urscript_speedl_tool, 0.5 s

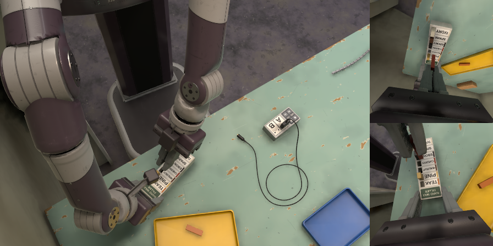R -93 838 184, 31 88 35, 75 0 -66, 49. L -49 758 240, -34 86 -38, 75 0 -66, 7. Camera 861, -1 92 40, 100 1 0

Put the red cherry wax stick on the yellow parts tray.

speedl(in_tool([0.000, 0.000, 0.000, 0.00, 0.00, 0.00]), a=5) # right
rq_move(149) # right
speedl(in_tool([-0.034, 0.220, 0.015, 0.00, 0.00, 0.00]), a=5) # left
rq_move(255) # left
